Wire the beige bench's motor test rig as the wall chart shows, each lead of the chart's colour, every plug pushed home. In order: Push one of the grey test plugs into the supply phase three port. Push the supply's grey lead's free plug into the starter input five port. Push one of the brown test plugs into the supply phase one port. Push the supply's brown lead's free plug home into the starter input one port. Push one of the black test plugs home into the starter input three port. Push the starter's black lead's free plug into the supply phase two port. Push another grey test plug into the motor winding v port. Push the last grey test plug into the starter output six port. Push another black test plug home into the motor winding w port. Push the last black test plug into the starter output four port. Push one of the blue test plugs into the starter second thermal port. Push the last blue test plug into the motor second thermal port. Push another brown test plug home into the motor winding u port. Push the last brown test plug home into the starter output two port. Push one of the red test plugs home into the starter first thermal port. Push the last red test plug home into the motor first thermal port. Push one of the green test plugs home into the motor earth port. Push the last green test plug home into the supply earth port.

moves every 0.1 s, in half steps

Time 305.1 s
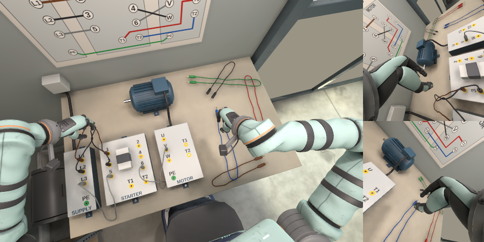C570 R540638297501600499473501596010t513524604i513556605m506537562e622594271 L433639287500600500441500419010t513477604i513445606m506463562e407631207

R515474548501496502500
R520474559500492504500
R525478576499486509500
R528484594497482510500
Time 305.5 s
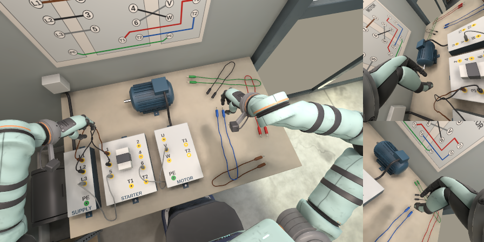C570 R544633312497600498465501594010t513524604i513556605m506537562e626598272 L433639287500600500441500419010t513477604i513445606m506463562e407630207

R530490605498478512500
R530496605496476512500
R530506605496476512500
R529520603496476512500
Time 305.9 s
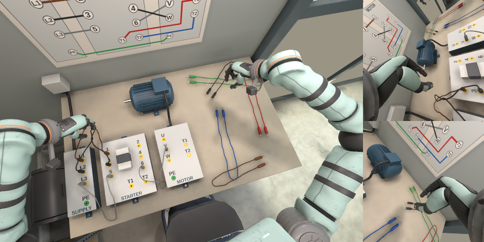C570 R550633336489599492449501586010t513524604i513556605m506537562e627608276 L433639288500600500441500419010t513477604i513445606m506463562e407631207

R528540594495474513500
R524560585493474514500
R517578569492474512500
R513592553494474511500
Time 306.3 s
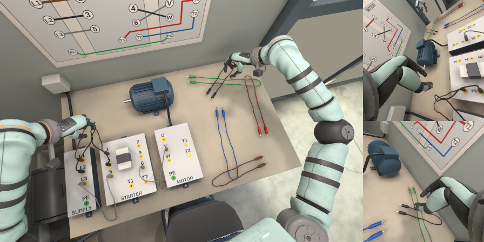C570 R555648353482597483432501574010t513524604i513556605m506537562e620620284 L433639288500600500441500419010t513477604i513445606m506463562e407631207

R510600539494474511500
R508604529493476509500
R505600522492478507500
R502594514492482506500
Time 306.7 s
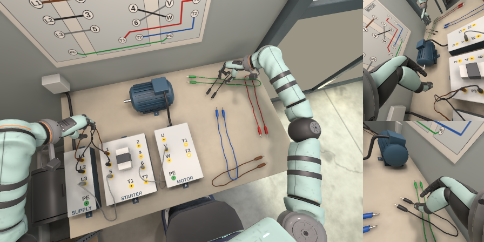C570 R556671360479594473420500560010t513524604i513556605m506537562e610635290 L433639288500600500441500419010t513477604i513445606m506463562e407630207

R497582503495486504500
R494568492497490503500
R494552485
R492538481
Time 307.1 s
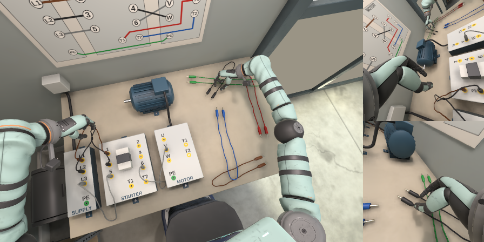C570 R554686359479593469417500555010t513524604i513556605m506537562e603644291 L433639288500600500441500419010t513477604i513445606m506463562e407630207

R497518486
R499502492500500500500
hold
hold
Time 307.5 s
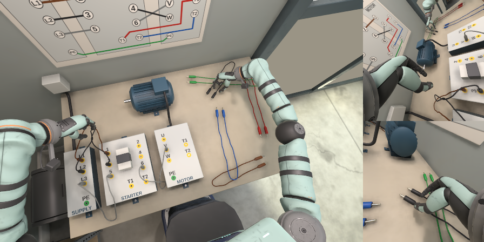C570 R554687358479593469417500555010t513524604i513556605m506537562e605646291 L433639287500600500441500419010t513477604i513445606m506463562e407630207

hold
hold
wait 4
R497506488
R495518483e505522496
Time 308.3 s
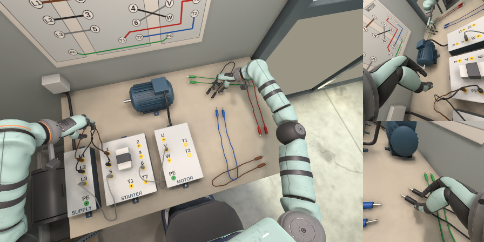C570 R553689357479593469417500555010t513524604i513556605m506537562e606646290 L433639287500600500441500419010t513477604i513445606m506463562e407630207

R498518484e503522497
R498516486e502516499
R497514488
R496510491
